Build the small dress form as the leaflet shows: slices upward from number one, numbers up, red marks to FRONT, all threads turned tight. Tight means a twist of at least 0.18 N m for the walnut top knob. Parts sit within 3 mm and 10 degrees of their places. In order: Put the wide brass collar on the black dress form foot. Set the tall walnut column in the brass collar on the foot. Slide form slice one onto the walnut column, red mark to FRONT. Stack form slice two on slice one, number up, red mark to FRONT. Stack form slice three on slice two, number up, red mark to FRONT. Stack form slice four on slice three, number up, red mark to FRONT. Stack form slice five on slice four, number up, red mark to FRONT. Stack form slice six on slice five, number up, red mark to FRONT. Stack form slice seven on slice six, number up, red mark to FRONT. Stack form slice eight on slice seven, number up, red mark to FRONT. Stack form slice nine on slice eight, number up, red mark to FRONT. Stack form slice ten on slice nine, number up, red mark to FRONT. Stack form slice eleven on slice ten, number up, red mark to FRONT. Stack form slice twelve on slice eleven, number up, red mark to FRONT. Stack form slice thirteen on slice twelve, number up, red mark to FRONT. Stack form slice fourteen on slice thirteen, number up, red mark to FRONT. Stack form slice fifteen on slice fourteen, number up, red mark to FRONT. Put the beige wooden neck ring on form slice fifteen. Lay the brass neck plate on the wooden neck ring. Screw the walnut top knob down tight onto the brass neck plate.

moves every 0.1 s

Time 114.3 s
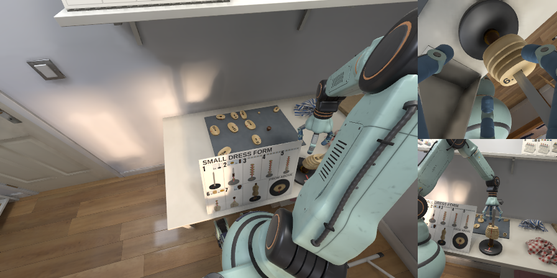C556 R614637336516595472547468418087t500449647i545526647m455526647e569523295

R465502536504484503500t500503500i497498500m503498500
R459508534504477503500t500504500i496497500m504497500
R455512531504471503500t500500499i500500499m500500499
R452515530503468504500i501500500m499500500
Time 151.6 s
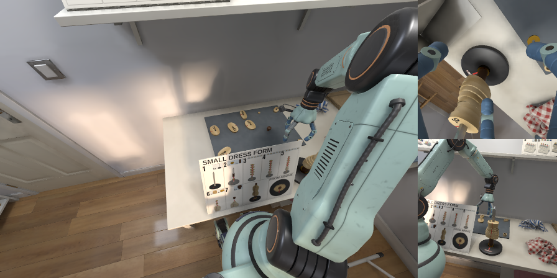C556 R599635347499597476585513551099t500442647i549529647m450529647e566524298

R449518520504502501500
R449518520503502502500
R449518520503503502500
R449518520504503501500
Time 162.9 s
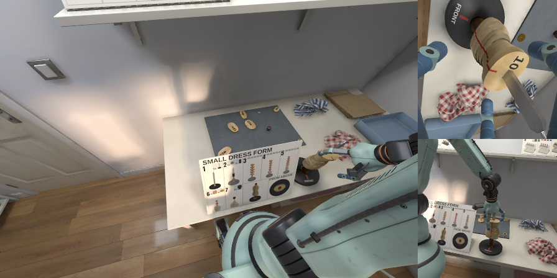C556 R625626308496594533493467594102t500441647i551530647m449529647e566509265

R497489487498502502500t500512500i490494500m510494500
R492491505497503502500m510494500
R486491528497505503500t500499500i499499500m502499500
R483492545498506503500t500499500i497498500m504498500
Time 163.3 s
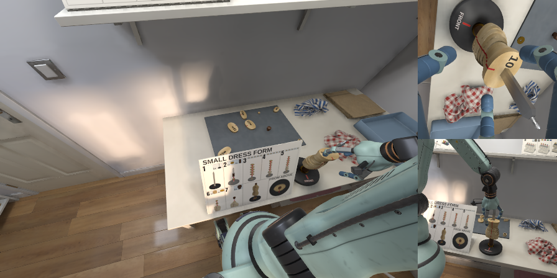C556 R622622309494595530499470595082t500451647i543525647m458524647e562508264

R481492552498507502500t500501500
R480492555499507502500t500507499i492496499m507496499
R479494556499507503500
R478498554499507503500t500502500i498499500m502499500
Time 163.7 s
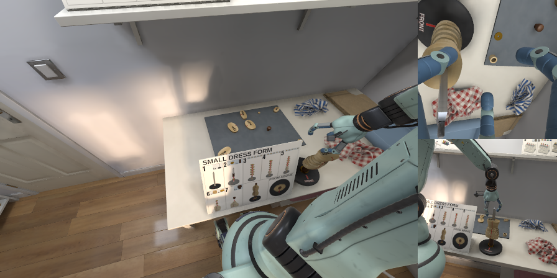C556 R613619332494596527510474596072t500454646i538522646m462521646e562509269

R477506550499507503500i502501500m497502500
R475514546500507503500t500498501
R473523542500507503500
R471531540500508503500
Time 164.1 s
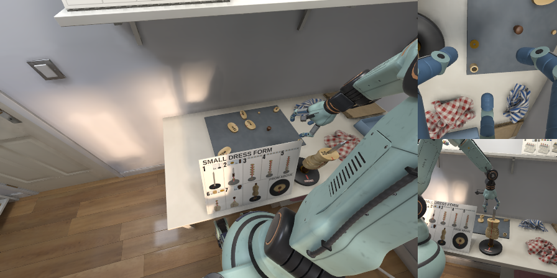C556 R602625353493597525521477595076t500453647i539523646m460523646e564513280

R471534538500508503500
R470534538500507503500
R470534538499507503500
R470535538499507504500
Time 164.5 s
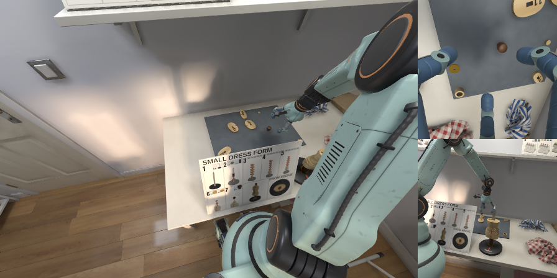C556 R589639369492597524533480592077t500453647i540523646m460523646e564521295

R471535537500507504500
R471534537500507503500
R472533536500507503500
R474532535500507503500
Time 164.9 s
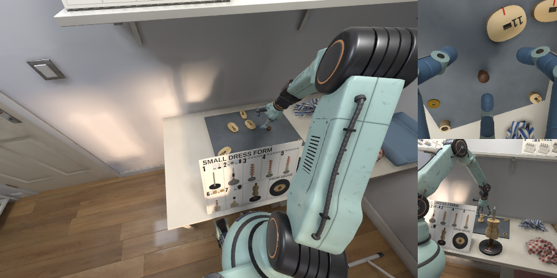C556 R577653385490597523543483589077t500453647i540523646m460523646e563533309

R476530533500508503500
R479526530501507503500
R483521525501506503500
R488517520500506503500
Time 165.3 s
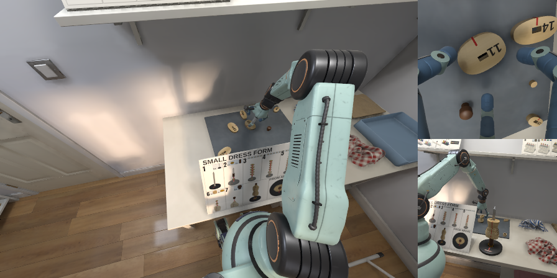C556 R567665398489596524553485584077t500453647i540523646m460523646e560545320

R492512515500504502500
R495507510501502501500
R497503504
hold
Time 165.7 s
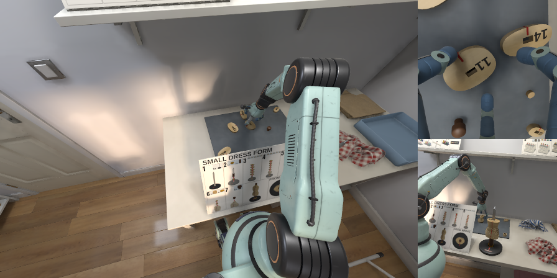C556 R564668403488596525557486581077t500453647i540523646m460523646e559550323

hold
hold
R501503500
R501507500
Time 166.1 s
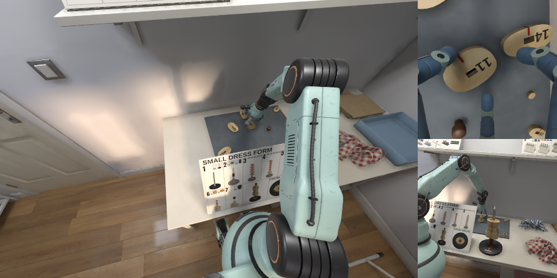C556 R565669403488596525557486581077t500453647i540523646m460523646e559550323

R501511500
R501513500500501500500
R501512499
R500509499t500506500i495497501m505497501
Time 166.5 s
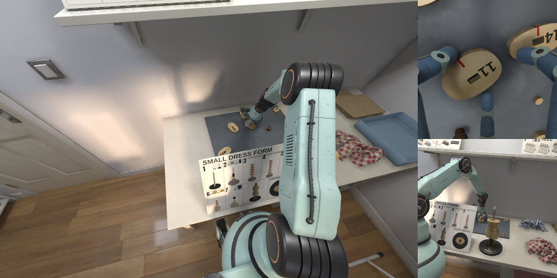C556 R565674402488596525557486581077t500453647i540523646m460523646e560553325

R500506499t500512500i490494501m510494501
R500503499t500512500i490494500m510494500
Rt500501499i499499499m501500499
Rt500502498i498499498m504496498
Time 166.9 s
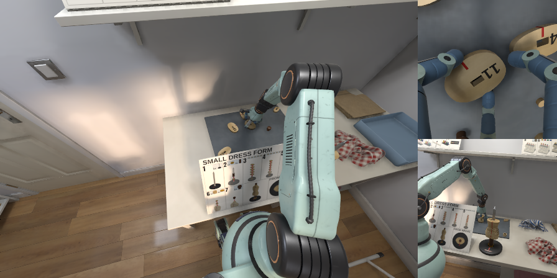C556 R565676402488596525557486581063t500460647i532518646m465522647e560554326

hold
Rt500505499i496498499m506494499
Rt500506500
hold
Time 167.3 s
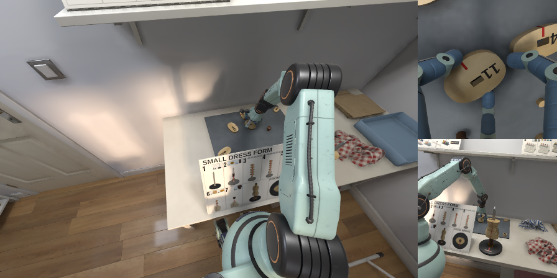C556 R565676402488596525557486581060t500460646i529517645m466521646e560554326

hold
Rm504494499
hold
R501497500
R501492499500499500500
R504483495500497500500
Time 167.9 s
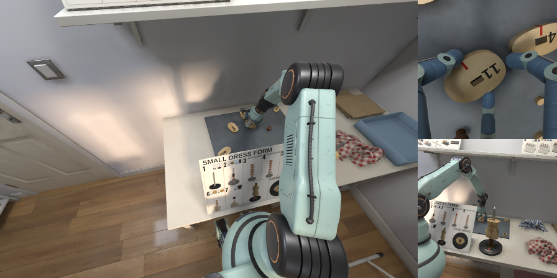C556 R565674402488596525557486581059t500460647i529517645m466522646e560553325

R509475489500495500500
R516467481500492500500
R521462474500488500500
R525459470499486500500
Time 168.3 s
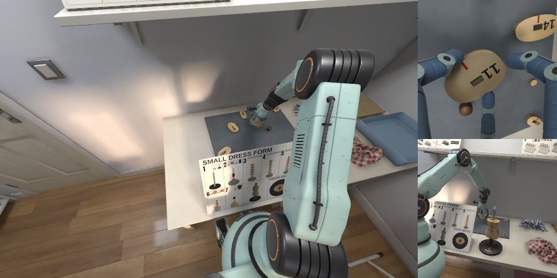C556 R571660394485596524546486587059t500460647i528517645m466522646e563541317

R527458467499485500500m504493499
R528457466499484500500
R527458466499484500500
R528458466499484500500
